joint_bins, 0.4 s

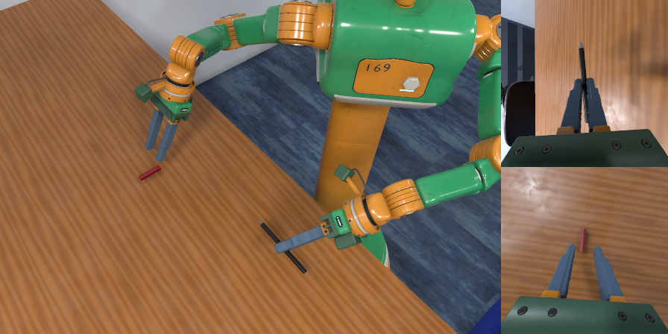R joints -48 34 68 131 -127 92 28, 196 -455 61, 31 -30 -90, -70 -71 0, 30. L joints 62 5 -74 73 -100 43 -89, 406 -172 76, 13 -79 -60, -53 45 -71, 7. Torso joints 704. Camera 887 -200 894, -63 -5 -78, -10 99 2

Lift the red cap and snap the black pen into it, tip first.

130 125 116 123 119 118 127 97 128 128 128 128 128 128 128 0 128
